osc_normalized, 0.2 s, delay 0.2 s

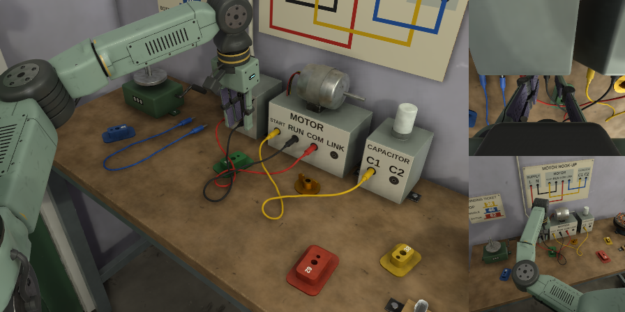R 755 282 65, 10 3 -99, 28 -96 0, 30. Base. Camera 333 -355 549, 42 67 -61, 83 -55 -3

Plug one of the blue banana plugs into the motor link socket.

[-0.049, 0.000, 0.168, 0.000, 0.000, -0.014, 0.51, 0.000, 0.000, 0.000]
